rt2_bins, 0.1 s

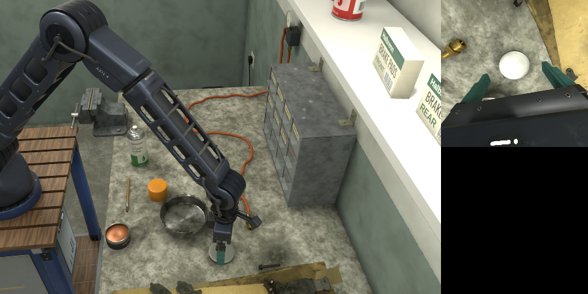R 803 -372 55, 0 0 -100, -26 -97 0, 110. Camera 680 -1052 1028, 11 74 -66, 99 -13 3

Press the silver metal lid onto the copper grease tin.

0 128 128 120 128 128 128 39
